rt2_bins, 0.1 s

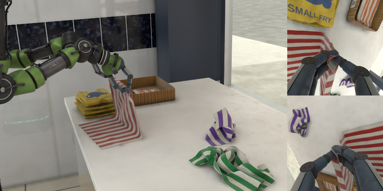R 486 -133 228, 44 -2 -90, -89 11 -44, 0, tips 0 -5 146, 12 3 146, -12 6 147. L 480 138 228, 44 4 -90, 89 14 44, 0, tips 0 3 145, 12 -4 146, -12 -4 148. Base. Camera 91 -1484 644, 31 90 -30, 94 -34 -5

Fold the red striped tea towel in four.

0 128 128 123 128 128 128 255 128 128 128 128 128 128 128 128 128 128 128 123 128 128 128 255 128 128 128 128 128 128 128 128 128 128 128 128
